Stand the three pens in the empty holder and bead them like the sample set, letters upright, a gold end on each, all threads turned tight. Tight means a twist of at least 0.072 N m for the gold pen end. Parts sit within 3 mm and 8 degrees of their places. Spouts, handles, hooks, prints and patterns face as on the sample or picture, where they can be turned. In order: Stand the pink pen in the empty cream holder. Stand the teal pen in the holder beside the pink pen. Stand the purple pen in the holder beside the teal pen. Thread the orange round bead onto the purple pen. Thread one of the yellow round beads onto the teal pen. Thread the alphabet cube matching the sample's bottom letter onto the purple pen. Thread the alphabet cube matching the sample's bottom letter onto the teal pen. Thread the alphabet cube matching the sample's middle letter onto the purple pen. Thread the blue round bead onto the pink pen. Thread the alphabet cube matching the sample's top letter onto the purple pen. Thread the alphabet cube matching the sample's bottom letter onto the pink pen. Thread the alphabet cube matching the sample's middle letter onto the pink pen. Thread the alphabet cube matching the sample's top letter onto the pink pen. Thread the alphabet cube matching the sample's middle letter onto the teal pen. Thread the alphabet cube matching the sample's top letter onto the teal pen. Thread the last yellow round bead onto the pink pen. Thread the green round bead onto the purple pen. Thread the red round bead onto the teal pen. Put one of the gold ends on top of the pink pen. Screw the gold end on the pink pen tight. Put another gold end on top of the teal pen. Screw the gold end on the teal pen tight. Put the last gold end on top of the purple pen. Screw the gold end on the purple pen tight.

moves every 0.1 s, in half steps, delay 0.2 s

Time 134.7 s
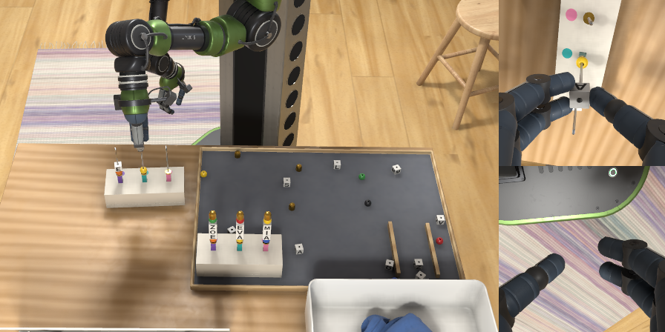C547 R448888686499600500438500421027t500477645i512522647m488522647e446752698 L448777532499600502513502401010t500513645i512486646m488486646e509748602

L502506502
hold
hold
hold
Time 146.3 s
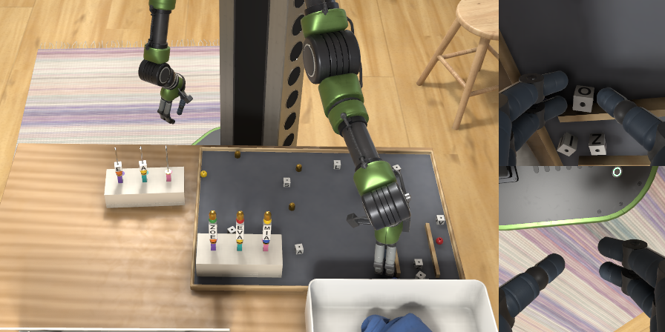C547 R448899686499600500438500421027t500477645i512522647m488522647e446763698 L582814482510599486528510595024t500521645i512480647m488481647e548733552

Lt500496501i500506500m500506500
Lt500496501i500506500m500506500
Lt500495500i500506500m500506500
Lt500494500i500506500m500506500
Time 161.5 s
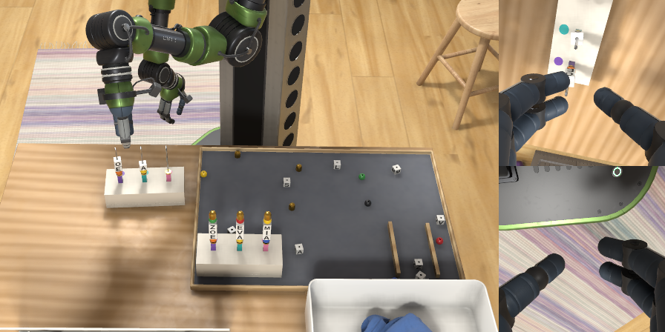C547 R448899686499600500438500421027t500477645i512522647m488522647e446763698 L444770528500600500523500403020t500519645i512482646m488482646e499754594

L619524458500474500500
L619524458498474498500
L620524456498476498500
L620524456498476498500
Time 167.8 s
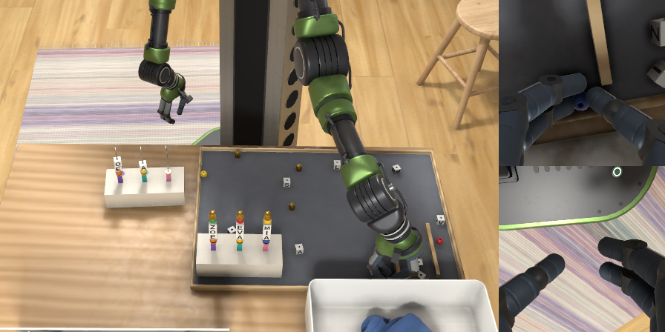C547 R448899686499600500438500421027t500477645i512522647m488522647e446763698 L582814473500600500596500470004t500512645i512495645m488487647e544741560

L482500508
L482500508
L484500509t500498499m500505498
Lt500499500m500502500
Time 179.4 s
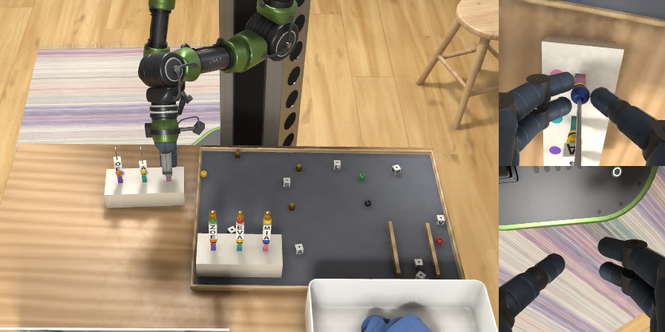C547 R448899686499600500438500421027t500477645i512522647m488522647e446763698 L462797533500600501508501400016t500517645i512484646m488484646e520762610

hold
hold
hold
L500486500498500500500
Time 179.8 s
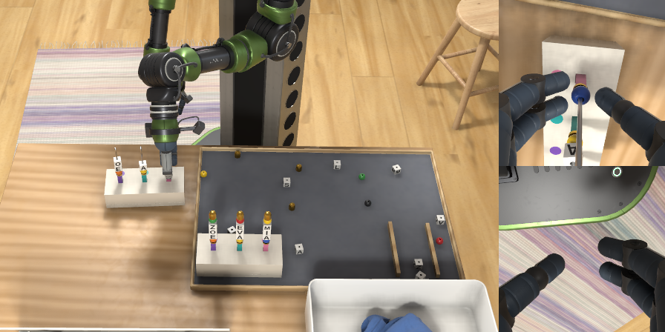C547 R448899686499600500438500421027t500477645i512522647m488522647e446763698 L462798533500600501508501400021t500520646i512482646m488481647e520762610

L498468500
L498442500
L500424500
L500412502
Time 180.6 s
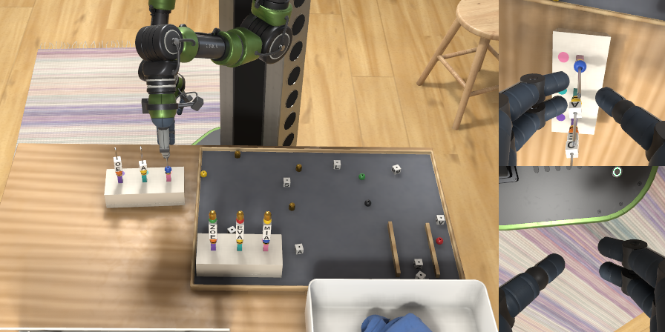C547 R448899686499600500438500421027t500477645i512522647m488522647e446763698 L462778533500600499508499400023t500521646i512481646m488480647e516761606

L605496467500470498500
L616502463500468500500
L619504459500468500500
L619504459500468500500
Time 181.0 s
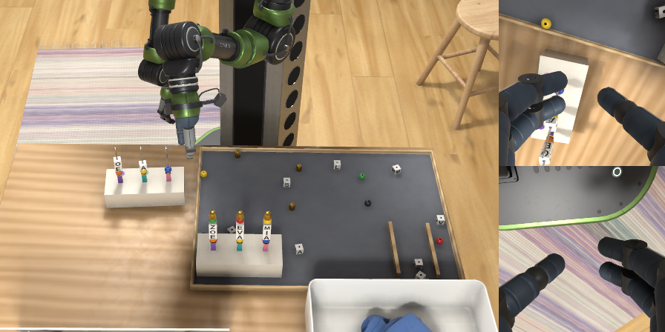C547 R448899686499600500438500421027t500477645i512522647m488522647e446763698 L477775527500600500523500403025t500522646i512480646m488479647e518761605

L619502459498466498500
L618502461498466498500
L618502461498466498500
L618502461500468500500
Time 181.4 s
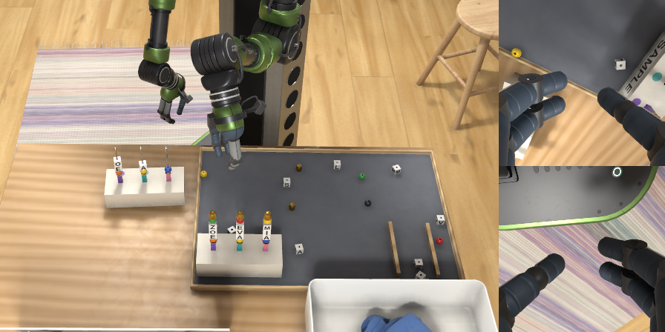C547 R448899686499600500438500421027t500477645i512522647m488522647e446763698 L499775520500600500542500409025t500522646i512480646m488479647e522762605

L618502461500468500500
L618502461498468498500
L616502461498468498500
L616502461498468498500
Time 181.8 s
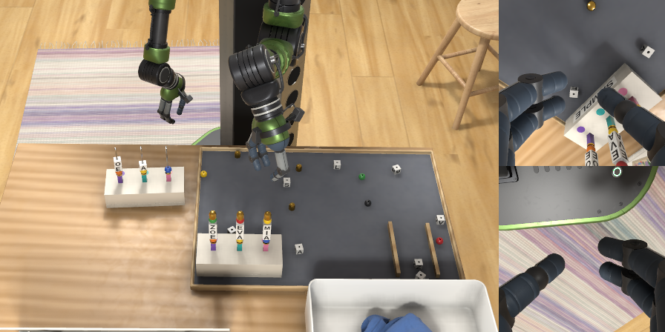C547 R448899686499600500438500421027t500477645i512522647m488522647e446763698 L520776512499600500560501420025t500522646i512480646m488479647e525761601

L618502461500466500500
L618502461500466500500
L618502461498466498500
L616502461498468498500
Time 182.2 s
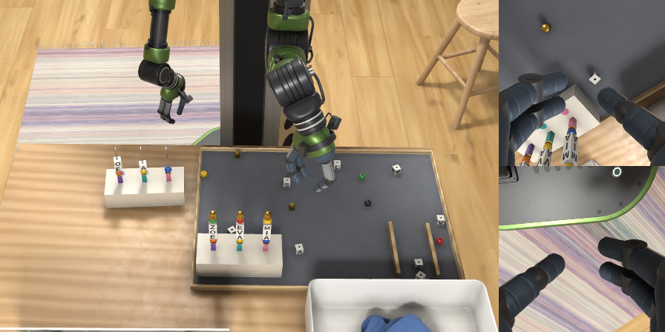C547 R448899686499600500438500421027t500477645i512522647m488522647e446763698 L541776504500600500575500434025t500522646i512480646m488479647e528760594

L616502461498468498500
L616502461500468500500
L618500461500468500500
L618500461498468498500
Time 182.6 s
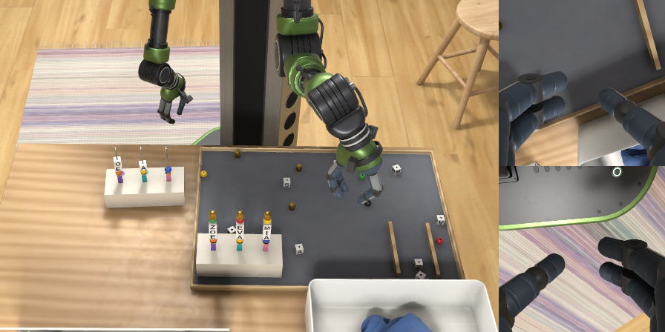C547 R448899686499600500438500421027t500477645i512522647m488522647e446763698 L563776496500600500587500451025t500522646i512480646m488479647e534756584

L618502461498466498500
L616506463498466498500
L610516464498468500500
L587548473498468500500
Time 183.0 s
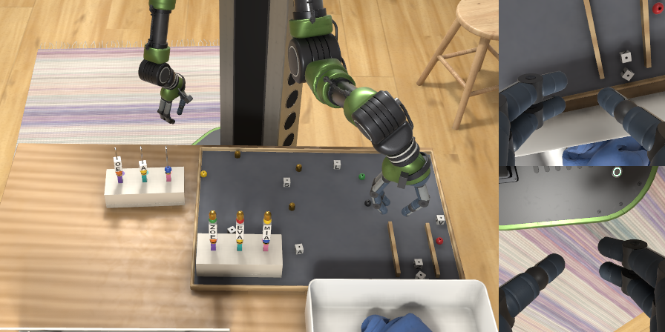C547 R448899686499600500438500421027t500477645i512522647m488522647e446763698 L584777488500600500596500470025t500522646i512480646m488479647e542750573

L561580482498468498500
L530604494500468498500
L511604498498472498500
L500588502498478500500
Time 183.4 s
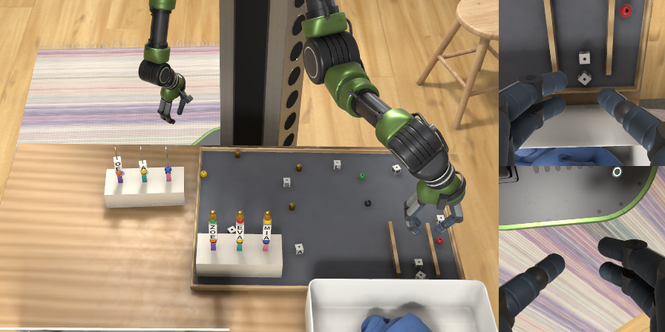C547 R448899686499600500438500421027t500477645i512522647m488522647e446763698 L599787483500600500600500491025t500522646i512480646m488479647e550743565

L498562502
L498534502500494500500
L499514504
hold
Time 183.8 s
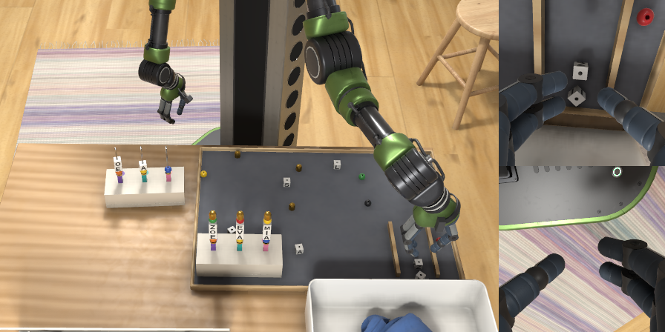C547 R448899686499600500438500421027t500477645i512522647m488522647e446763698 L600801483500600500600500503025t500522646i512480646m488479647e551741563

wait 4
L498498502
hold
hold
hold
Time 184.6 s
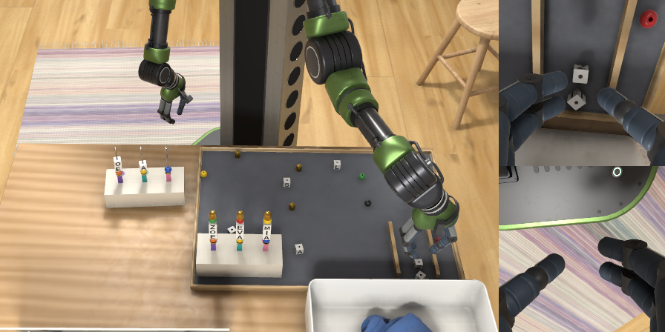C547 R448899686499600500438500421027t500477645i512522647m488522647e446763698 L600802483500600500600500503025t500522646i512480646m488479647e551741563

L499516504t500499499m500501499
L497534504t500496499i500502500m500504499
L497548504t500498500m500502500
L498550502t500497500m500502500
L500542502498500500500t500501500i500499500m500499500
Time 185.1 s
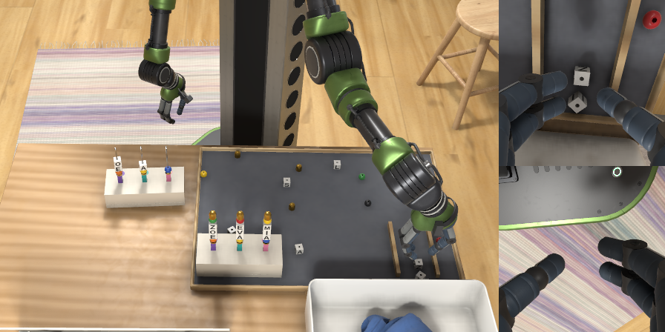C547 R448899686499600500438500421027t500477645i512522647m488522647e446763698 L599805483500600500600500503023t500521645i512480646m488480646e551741563

L500530502t500501500i500500501
L500516502
hold
Li500500499
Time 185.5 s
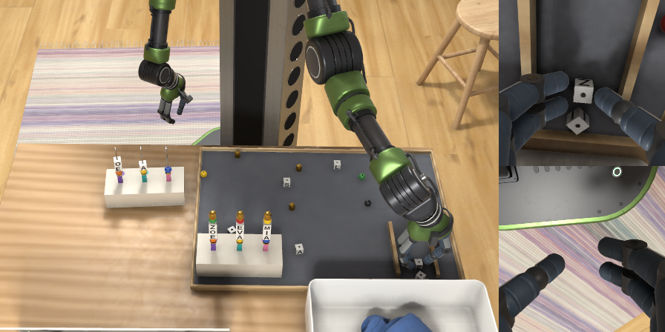C547 R448899686499600500438500421027t500477645i512522647m488522647e446763698 L599813483500600500600500503021t500520645i512481647m488481646e551740562

Lt500496500i500506499m500503500
Lm500504500
Lt500496500i500505500
Lt500496500i500505500m500504500
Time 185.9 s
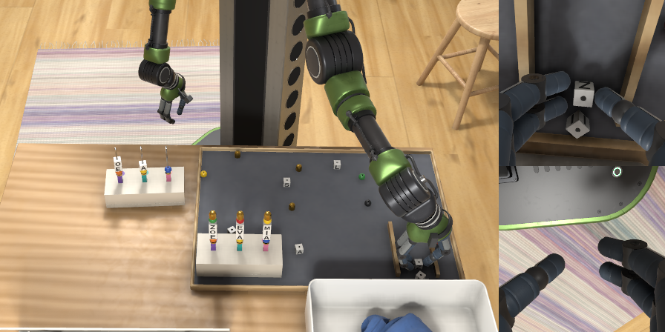C547 R448899686499600500438500421027t500477645i512522647m488522647e446763698 L599813483500600500600500503019t500518645i512483646m488482646e551740562

Lt500496500i500505500m500504500
Lt500501500i500499500m500504500
Lt500498499i500502499m500501500
Lt500495498i500504498m500502499
Lt500491497i500507498m500503498
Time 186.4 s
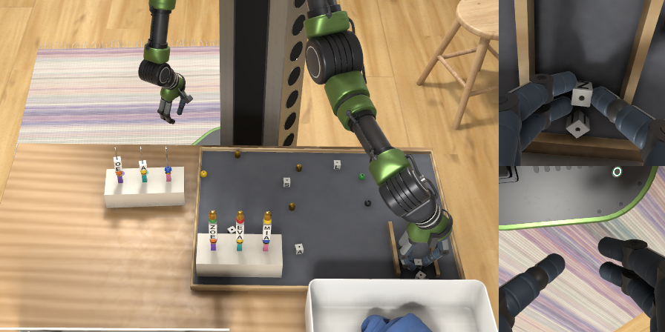C547 R448899686499600500438500421027t500477645i512522647m488522647e446763698 L599813483500600500600500503013t500516646i512487647m488486647e551740562

Lt500493497i500505498
Lt500494498
Li500505498m500504499
Li500506498
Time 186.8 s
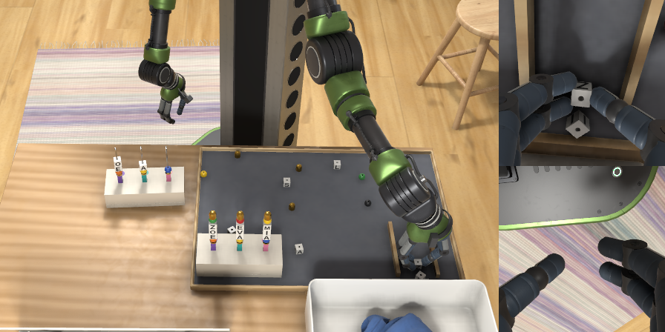C547 R448899686499600500438500421027t500477645i512522647m488522647e446763698 L599813483500600500600500503011t500514645i512487647m488486646e551740562

hold
Lm500505498
hold
Lt500494498
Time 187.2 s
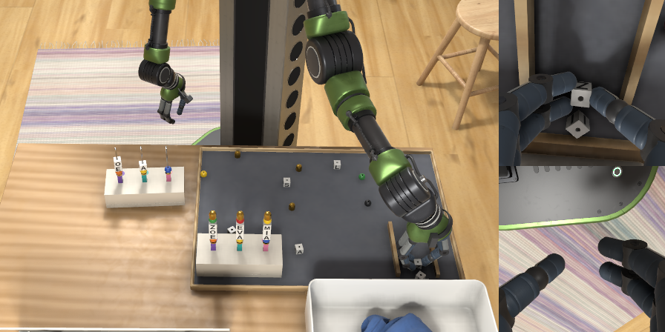C547 R448899686499600500438500421027t500477645i512522647m488522647e446763698 L599813483500600500600500503011t500514645i512487647m488485646e551740562

Li500506498
L500498502
L500484502
L495470503500502500500
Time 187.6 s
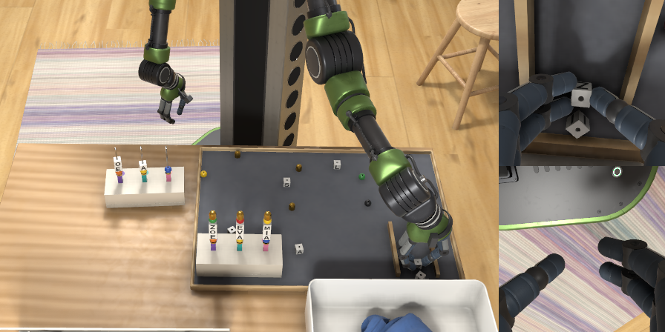C547 R448899686499600500438500421027t500477645i512522647m488522647e446763698 L599813483500600500600500503011t500514645i512487647m488486646e551740562

L469460510500510500500
L436458521500518500500
L406462529500522500500
L391466532500526500500t500492497i500507497m500506498
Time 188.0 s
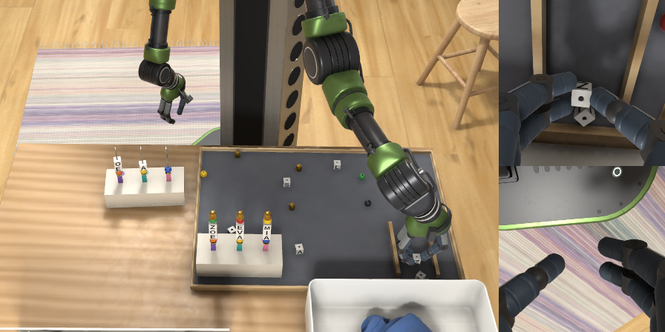C547 R448899686499600500438500421027t500477645i512522647m488522647e446763698 L596808484500600500600500500011t500514645i512487647m488486646e550742564

L384472535500528500500
L382474535500528500500
L382474535502526500500i500507498
L382474535502526500500
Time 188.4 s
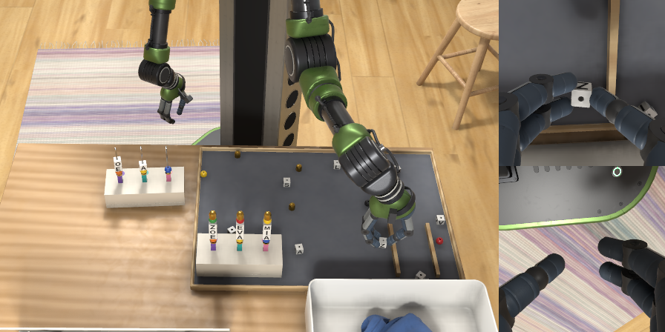C547 R448899686499600500438500421027t500477645i512522647m488522647e446763698 L577802489501600499599499484010t500514645i512488646m488486646e540751575

L382474535502528502500
L384474535500528502500
L384474535500528502500
L384474535500528500500
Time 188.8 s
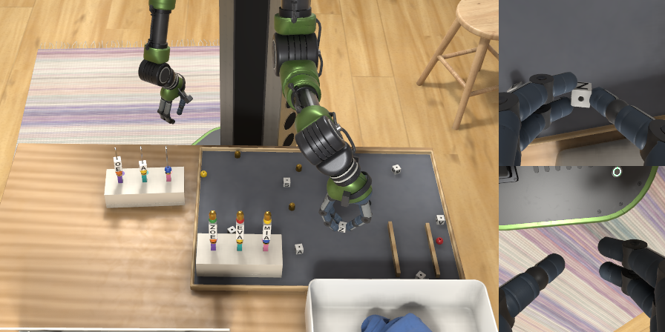C547 R448899686499600500438500421027t500477645i512522647m488522647e446763698 L555797496501600500594499467010t500514645i512488647m488486646e533757585

L383474533502528500500
L383472533502526502500
L383474533502526502500
L384474535500528502500
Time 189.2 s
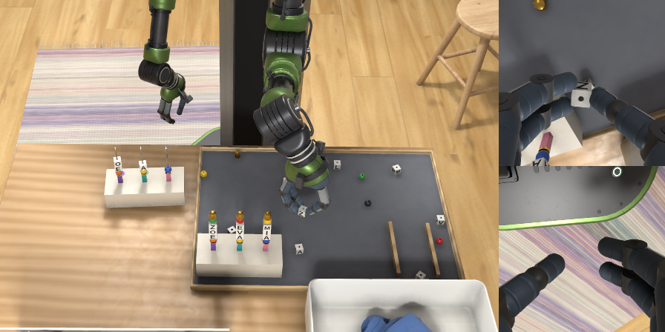C547 R448899686499600500438500421027t500477645i512522647m488522647e446763698 L534792502501600500587499451010t500514645i512488647m488486646e527759593

L384474535500528500500
L384474535500528500500
L383474533502526502500
L383474533502526502500
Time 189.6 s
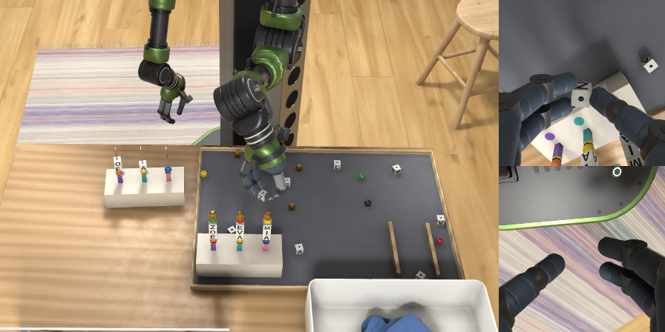C547 R448899686499600500438500421027t500477645i512522647m488522647e446763698 L513787508501600499577499437010t500514645i512488647m488486646e523760597

L383472533502528502500
L385474533500528502500
L385474533500528502500
L384474535500528500500
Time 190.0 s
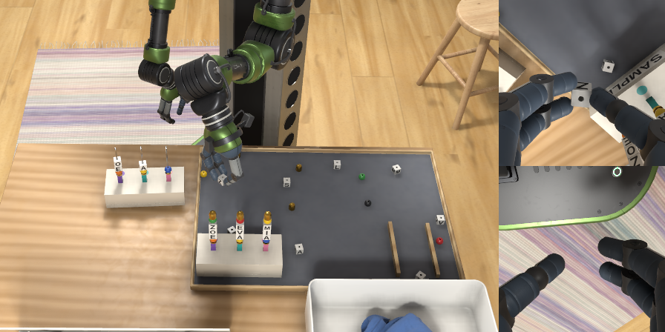C547 R448899686499600500438500421027t500477645i512522647m488522647e446763698 L491782514501600500565499424010t500514645i512488647m488486646e518760598

L384472535502528500500
L384474535502526500500
L385474533502526502500
L385474533500528502500
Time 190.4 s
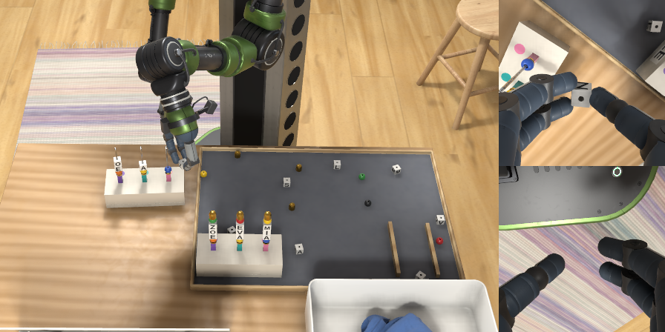C547 R448899686499600500438500421027t500477645i512522647m488522647e446763698 L470777520501600500551499414010t500514645i512488647m488486646e511759596

L385474533500528502500
L385474533500528502500
L389478532502526502500
L400486530502524500500
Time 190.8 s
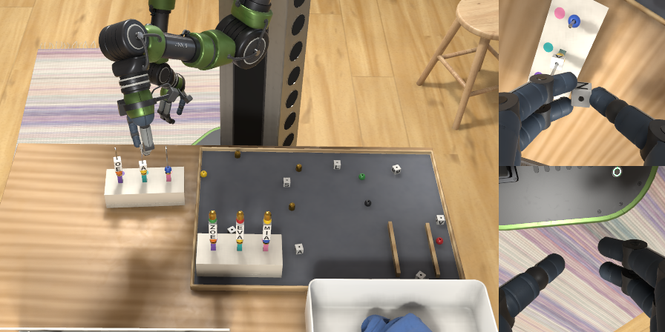C547 R448899686499600500438500421027t500477645i512522647m488522647e446763698 L449772526501600500536500407010t500514645i512488647m488486646e502755594

L430504522500518500500
L461522512500514502500
L487522505500508502500
L498514502
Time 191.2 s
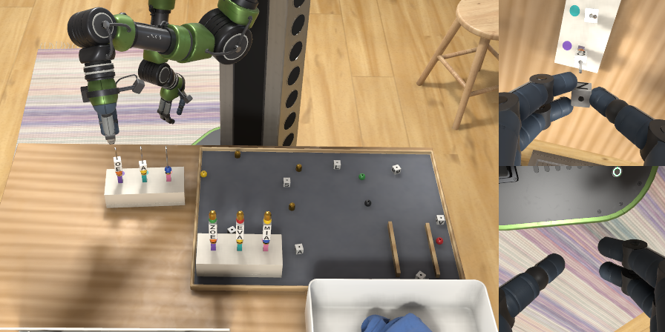C547 R448899686499600500438500421027t500477645i512522647m488522647e446763698 L432770531501600500522500403010t500514645i512488647m488486646e492751593

hold
hold
hold
hold
hold
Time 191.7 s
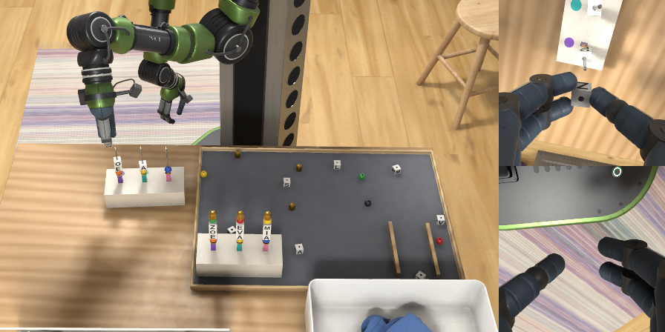C547 R448899686499600500438500421027t500477645i512522647m488522647e446763698 L431773531500600500520500402010t500514645i512488647m488486646e493752594

L504500501
hold
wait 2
L504502501
L506504499500500498500
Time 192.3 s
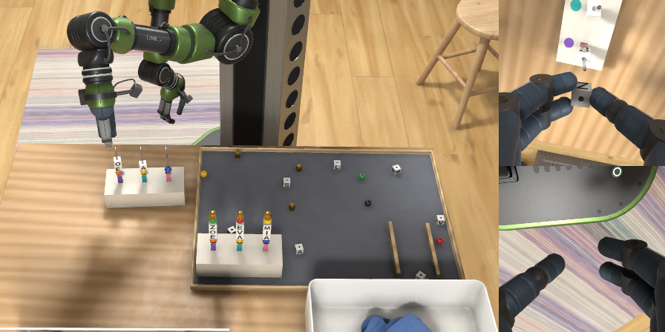C547 R448899686499600500438500421027t500477645i512522647m488522647e446763698 L431772531500600500520500402010t500514645i512488647m488486646e493752594

L508506500503500496500
L508508500
L510508502503498496500
L510510502503498495500
L510508502503500495500
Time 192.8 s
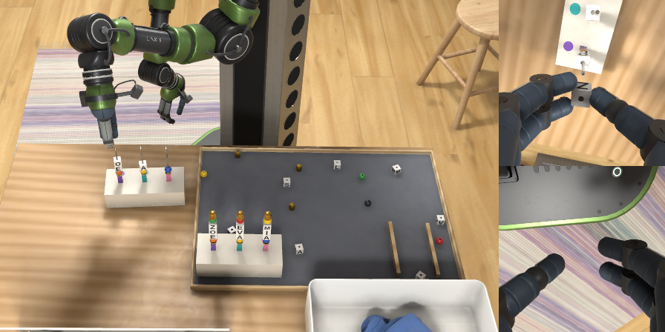C547 R448899686499600500438500421027t500477645i512522647m488522647e446763698 L432773531502600501520501402010t500514645i512488647m488486646e493752594

L508508502503500495500
L508508502503500496500
L506510501
L504512501
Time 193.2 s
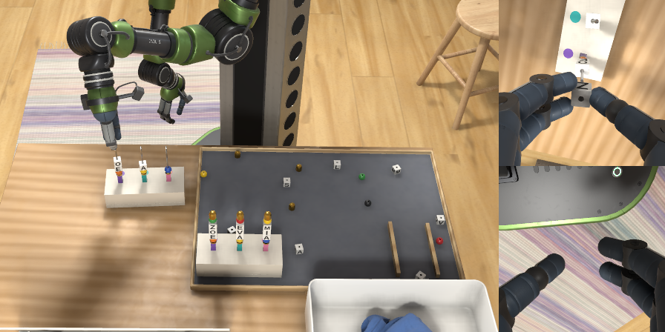C547 R448899686499600500438500421027t500477645i512522647m488522647e446763698 L434775531505600503520502402010t500514645i512488647m488486646e493752593

L502512500
L502510500
L502510500
L502510502t500493498i500508497
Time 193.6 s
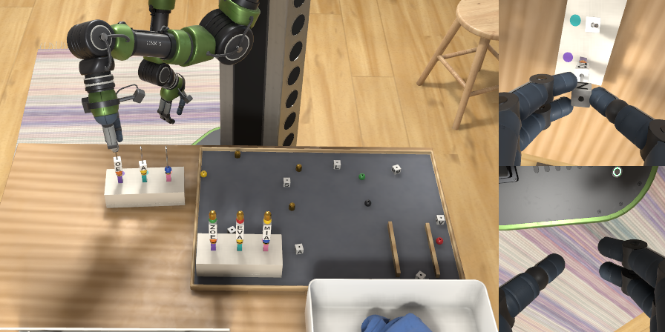C547 R448899686499600500438500421027t500477645i512522647m488522647e446763698 L434776531506600504521503402010t500514645i512488647m488486646e493752593

hold
hold
hold
hold
